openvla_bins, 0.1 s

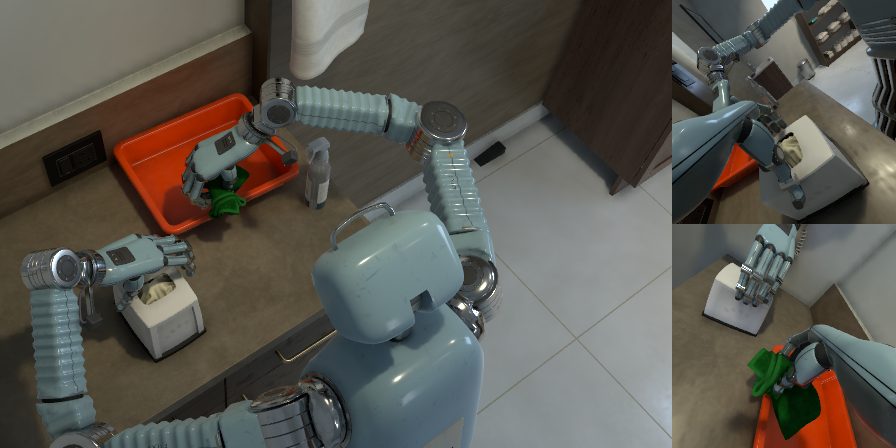R -229 -56 1690, 10 51 85, -94 33 -9, 17, tips 13 66 128, 25 100 126, 7 100 127, -12 97 123, -28 94 107. L -321 110 1563, -10 56 82, -78 46 -41, 108, tips 16 -17 123, 24 -155 126, 6 -156 126, -12 -156 121, -27 -152 105. Camera 2315, 9 -55 -83

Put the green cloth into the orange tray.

119 118 133 128 139 137 6 128 128 128 128 128 128 128 128 128 128 128 128 128 128 128 129 122 116 128 128 128 254 128 128 128 128 128 128 128 127 127 128 127 127 128 128 128
